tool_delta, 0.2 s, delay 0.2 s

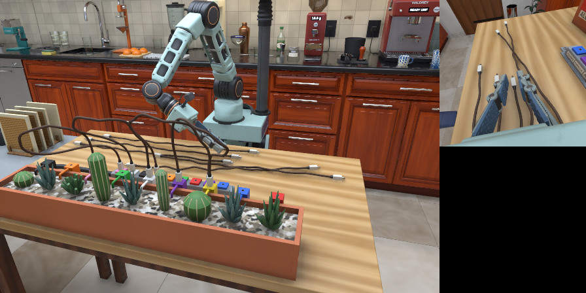R -14 445 970, 77 57 -30, -29 -12 -95, 23. Base. Camera 508, -1 42 91, 100 2 0

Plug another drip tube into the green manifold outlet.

R492497513500500500500 B500500500
